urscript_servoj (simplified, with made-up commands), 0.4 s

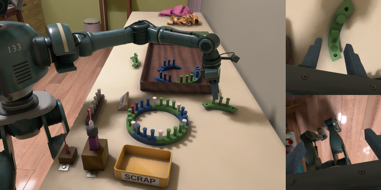R joints 120 66 -82 127 -57 110 -96, 294 -252 227, 0 0 -100, -28 -96 0, 110. L joints 63 95 -62 68 87 -78 20, 342 730 68, 18 18 -97, 72 -70 0, 42. Torso joints 330. Base. Camera 944 108 554, -77 38 -52, 44 90 0
right: servoj([2.0975, 1.1491, -1.4228, 2.2160, -0.9948, 1.9176, -1.6705])
right: rq_move(0)
left: servoj([1.1020, 1.6590, -1.0889, 1.1829, 1.5180, -1.3552, 0.3447])
left: rq_move(158)
set_torso([0.330])
set_base([0.000, 0.000, 0.0000])

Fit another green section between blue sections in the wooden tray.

left: servoj([1.0488, 1.5696, -1.1269, 1.0454, 1.5335, -1.2471, 0.2914])
set_base([0.000, 0.000, 0.0001])
